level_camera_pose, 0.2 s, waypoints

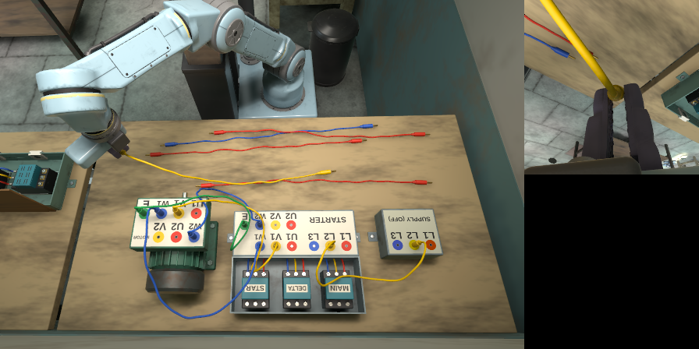R -320 574 316, -8 100 5, -63 -1 -78, 10. Base. Camera 779, -4 92 40, 100 4 0
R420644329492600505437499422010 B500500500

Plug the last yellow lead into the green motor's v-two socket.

R424639326500600499428499430000
